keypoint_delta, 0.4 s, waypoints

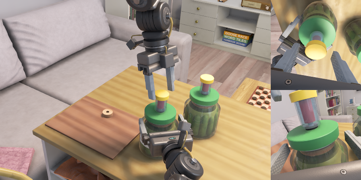R 89 560 725, -19 0 98, 98 0 19, 110. L 84 463 741, 15 97 -18, 77 0 64, 64. Camera 1429, 1 53 85, 100 -2 0

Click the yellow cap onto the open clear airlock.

R515490419501501501501502501 L494443516500501500500500500
